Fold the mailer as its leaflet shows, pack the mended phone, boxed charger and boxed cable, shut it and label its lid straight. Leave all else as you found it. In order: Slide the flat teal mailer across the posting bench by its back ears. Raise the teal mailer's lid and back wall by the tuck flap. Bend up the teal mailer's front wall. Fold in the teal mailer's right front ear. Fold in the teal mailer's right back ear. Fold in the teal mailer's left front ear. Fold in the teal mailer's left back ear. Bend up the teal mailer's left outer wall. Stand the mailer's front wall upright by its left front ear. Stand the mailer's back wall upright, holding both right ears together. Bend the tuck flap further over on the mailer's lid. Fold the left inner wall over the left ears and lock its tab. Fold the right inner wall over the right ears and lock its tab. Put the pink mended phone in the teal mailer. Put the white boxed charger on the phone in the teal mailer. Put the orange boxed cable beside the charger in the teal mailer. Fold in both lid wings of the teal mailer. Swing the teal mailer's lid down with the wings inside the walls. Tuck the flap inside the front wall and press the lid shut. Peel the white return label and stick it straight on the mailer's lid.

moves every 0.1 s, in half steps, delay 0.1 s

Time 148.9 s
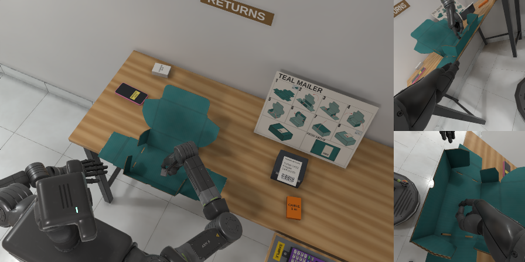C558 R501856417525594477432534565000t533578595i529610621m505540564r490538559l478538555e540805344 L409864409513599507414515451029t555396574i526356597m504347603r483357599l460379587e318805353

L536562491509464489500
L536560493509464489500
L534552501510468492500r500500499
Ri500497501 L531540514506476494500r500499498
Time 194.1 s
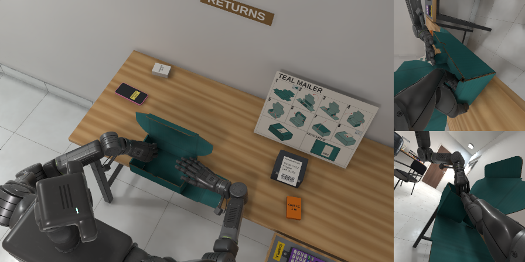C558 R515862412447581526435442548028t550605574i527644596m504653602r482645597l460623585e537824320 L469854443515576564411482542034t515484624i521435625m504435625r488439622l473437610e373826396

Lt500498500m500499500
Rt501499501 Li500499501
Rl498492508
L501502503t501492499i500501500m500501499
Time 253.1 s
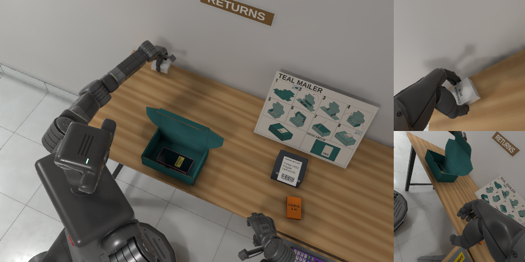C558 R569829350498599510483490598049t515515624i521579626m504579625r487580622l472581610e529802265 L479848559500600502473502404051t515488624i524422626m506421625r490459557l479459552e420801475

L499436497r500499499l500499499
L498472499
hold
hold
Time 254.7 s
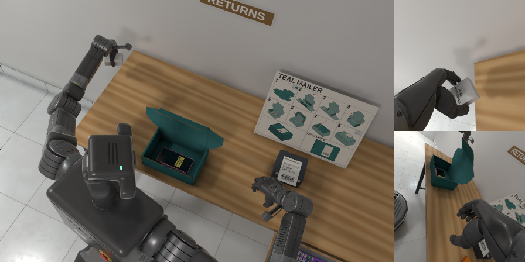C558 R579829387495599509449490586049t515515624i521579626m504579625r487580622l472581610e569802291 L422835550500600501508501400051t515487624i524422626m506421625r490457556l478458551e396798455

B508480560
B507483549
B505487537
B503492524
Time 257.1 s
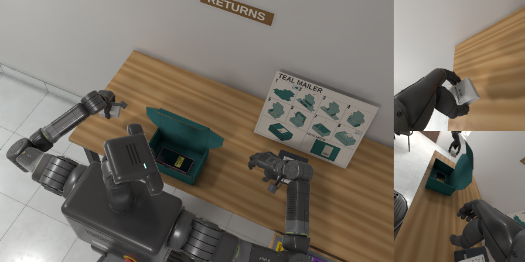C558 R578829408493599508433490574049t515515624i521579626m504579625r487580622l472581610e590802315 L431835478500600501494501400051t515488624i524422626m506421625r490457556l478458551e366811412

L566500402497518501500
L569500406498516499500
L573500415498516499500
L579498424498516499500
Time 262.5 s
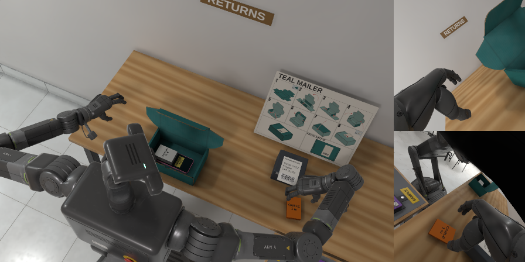C558 R618835385498600501401498515077t515501624i523593625m506593625r490540566l478539559e597790327 L437828476540582541442557442075t515498624i524408626m506408625r490460566l478461560e343785397

L500500500
hold
hold
R501500503
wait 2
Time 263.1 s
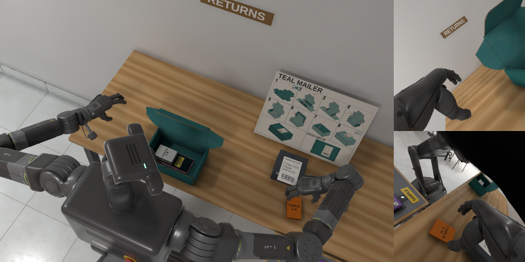C558 R618836386498600501401498516077t515501624i523593625m506593625r490540566l478539559e597790327 L438829476540582541442557442075t515498624i524408626m506408625r490460566l478461560e344785397

R499498502
hold
hold
R499540502500498500500
R499580502
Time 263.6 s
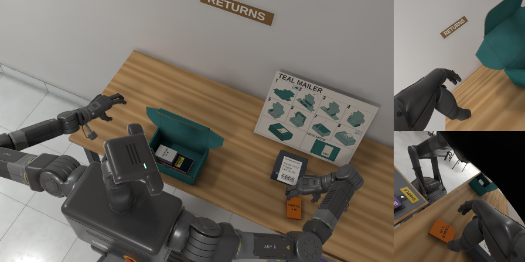C558 R618836386498600501401498515078t515501624i523593625m506593625r490540566l478539559e596790328 L438829476540582541442557442075t515498624i524408626m506408625r490460566l478461560e344785397

R499602502
R501592503500498500500
R499574502
R500554500
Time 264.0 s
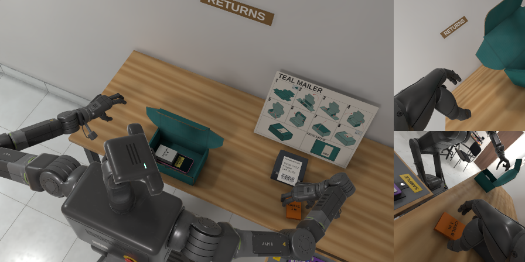C558 R618855386498600500401498514078t515501624i523593625m506593625r490540566l478539559e594796332 L438829476540582541442557442075t515498624i524408626m506408625r490460566l478461560e344785397

R500528500
R500510500
hold
hold
Rt500504500i500496500m500497500
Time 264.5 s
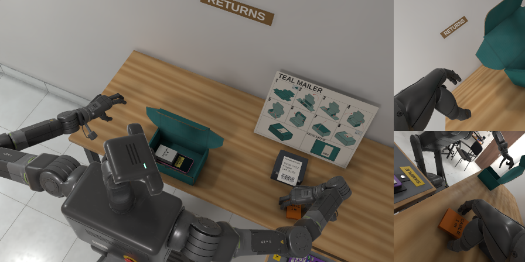C558 R618860386498600500401498514078t515500624i523593625m506593625r490540566l478539559e592798334 L438829476540582541442557442075t515498624i524408626m506408625r490460566l478461560e344785397

Rt500509500i500490500m500492500
Rt500513500i500487500m500488500
Rt500513500i500487500m500488500
Rt500512500i500488500m500488500
Rt500505500i500499500m500493500
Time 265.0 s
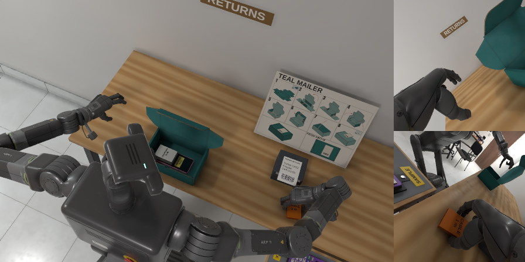C558 R618860386498600500401498514055t515511624i523581625m506582625r490540566l478539559e592798334 L438829476540582541442557442075t515498624i524408626m506408625r490460566l478461560e344785397

Rt500503500i500499500m500500499
Rt500508500i500498500m500500499r500500498l501500498
Rt501512499i500495500m500497499r500500497
Rl501500497
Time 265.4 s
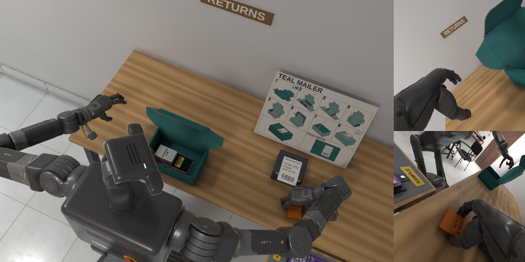C558 R618860386498600500401498514053t515512625i524579625m506580625r490540565l479539559e592798334 L438829476540582541442557442075t515498624i524408626m506408625r490460566l478461560e344785397

Rt501512499i499493499m500494499r500500497
Rt501512499i499492499m500493499r500500497l501500498
Rl501500498
Rr500500497l500500498
R500486500
R500462500r500501497l500500498
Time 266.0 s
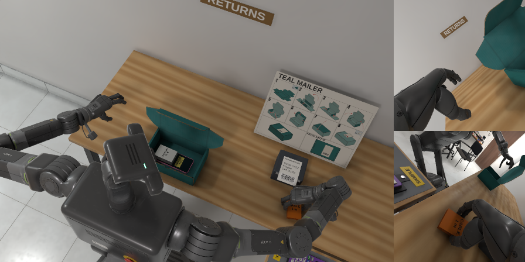C558 R618860386498600500401498514051t515513625i524579625m506579625r490540560l479539555e592798334 L438829476540582541442557442075t515498624i524408626m506408625r490460566l478461560e344785397

R500430500498500499500
R497400501499500497500
R486398504499506497500r500501498l500501498
R473414507500512500500e512474460
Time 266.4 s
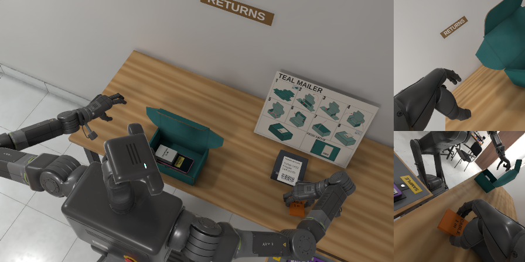C558 R618848386499600500401499514051t515513625i524578625m507579625r490541558l479539553e594794330 L438829476540582541442557442075t515498624i524408626m506408625r490460566l478461560e344785397

R452444514500522500500
R432472521500532500500r499502499l500501499
R419490524500538500500
R413498526500542500500
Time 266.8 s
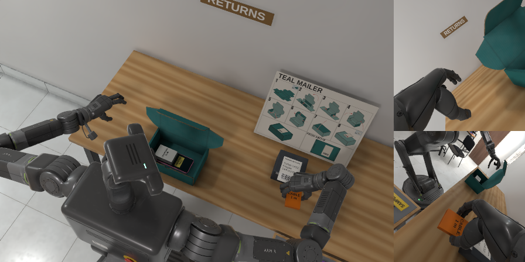C558 R610836389500600500404500528051t515513625i524578625m507579625r490542556l478541551e596791321 L438829476540582541442557442075t515498624i524408626m506408625r490460566l478461560e343785397

R413498526502542501500
R410500526501542503500
R410500526501542503500
R409500528500544500500
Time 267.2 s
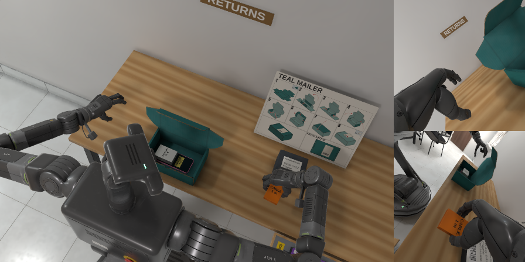C558 R592835394500600499416501554051t515513625i524578625m507579625r490543556l478541551e595790311 L437829476540582541442557442075t515498624i524408626m506408625r490460566l478461560e344785397

R412498527500542500500e500486479
R412498527502542501500
R412500527502542501500
R412500527502542501500
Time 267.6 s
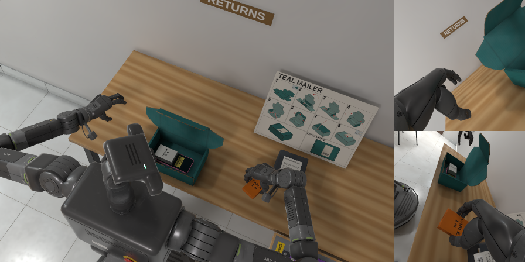C558 R574835399501600499435501576051t515513625i524578625m507579625r490543556l478541551e595788306 L437829476540582541442557442075t515498624i524408626m506408625r490460566l478461560e343785397

R412500527500542500500
R412498527500542500500
R413498530501542503500
R416498532502544501500
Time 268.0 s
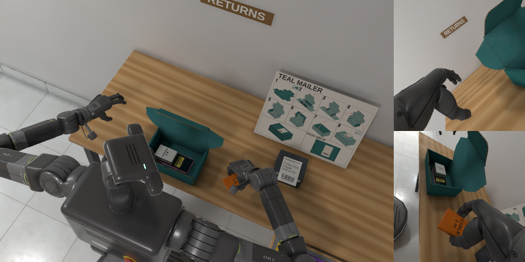C558 R556836404501600499459501591051t515513625i524578625m507579625r490543556l478541551e593795311 L437829476540582541442557442075t515498624i524408626m506408625r490460566l478461560e343785397

R417498535500544500500
R418498538500542500500
R419500540500542500500
R418500542500542500500
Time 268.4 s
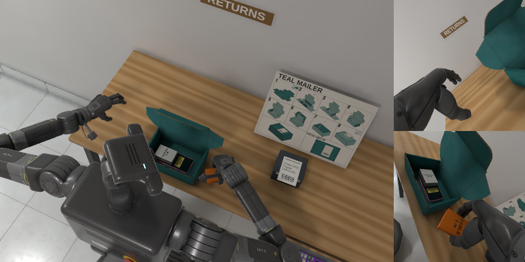C558 R539835411500600500487500599051t515513625i524578625m507579625r490543556l478541551e585811325 L437829476540582541442557442075t515498624i524408626m506408625r490460566l478461560e343785397

R421498544500542500500
R421498544500542500500
R423500545500542500500
R424500546500542500500
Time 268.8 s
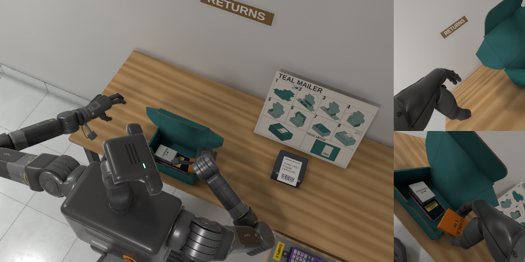C558 R522835419499600500517500599051t515513625i524578625m507579625r490543556l478541551e568824346 L437829476540582541443557442075t515498624i524408626m506408625r490460566l478461560e344785397

R438518543501534498500
R462548538501524498500
R488574532500512500500
R504586528
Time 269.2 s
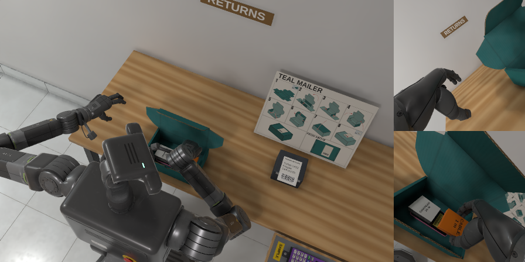C558 R509840428500600500540500592051t515513625i524578625m507579625r490543556l478541551e552829359 L437829476540582541443557441075t515498624i524408626m506408625r490460566l478461560e344785397

R511578518
R508560507
R503532502
hold
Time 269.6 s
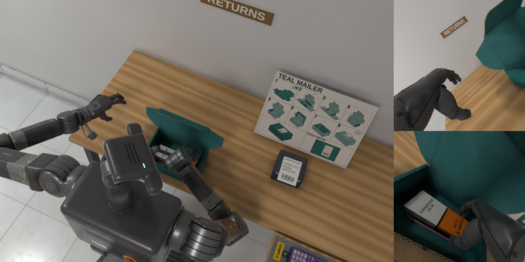C558 R510855432500600500541501591051t515513625i524578625m507579625r490543556l478541551e551832354 L437829476540582541442557442075t515498624i524408626m506408625r490460566l478461560e344785397

R503502499
R503500499
hold
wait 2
R503498499
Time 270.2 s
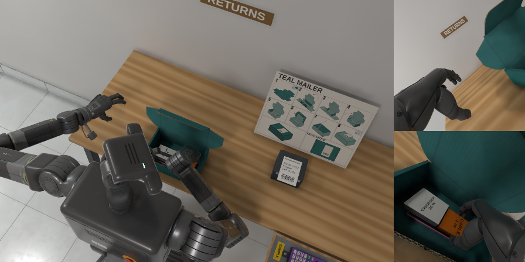C558 R510857432500600500541500591051t515513625i524578625m507579625r490543556l478541551e551832353 L437829476540582541443557442075t515498624i524408626m506408625r490460566l478461560e344785397

R505498499
hold
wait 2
Rt501510499i500495499m500496499
Rt500503500i500498500m500499500
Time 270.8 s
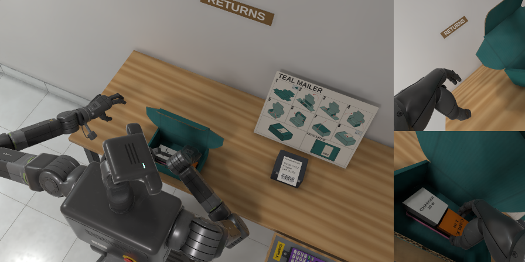C558 R510857432500600500541500591051t515513625i524578625m507579625r490543556l478541551e551832353 L437829476540582541443557442075t515498624i524408626m506408625r490460566l478461560e344785397

Rt500499500i500501500m500501500
Rt500499500i500501500m500501500
Rt500498500i500502500m500502500
Rt500498500i500503500m500502500
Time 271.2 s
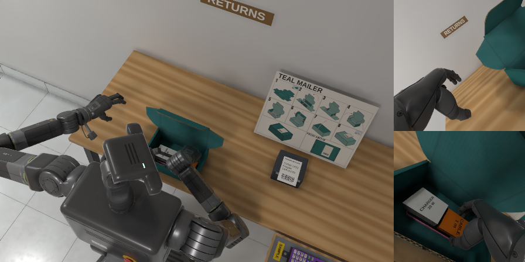C558 R510857432500600500541500591055t515511625i524580625m507580625r490543556l478541551e551832353 L437829476540582541443557442075t515498624i524408626m506408625r490460566l478461560e344785397

Rt500495500i500506500m500506500r500499501l500499501
Rt500495500i500507500m500507500r500499502l501498503
Rr500498506l501498505
Rt500499500r500499504
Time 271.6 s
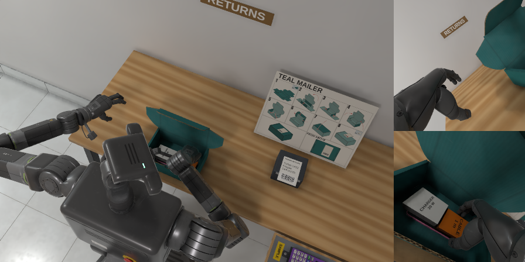C558 R510857432500600500541500591066t515506625i524587625m507587626r490542557l478540552e551832353 L437829476540582541443557442075t515498624i524408626m506408625r490460566l478461560e344785397

hold
Rr500498503l500501503
R500498500r500498503
R501488498r500499503l500500503e504494509
R499472497r500500502
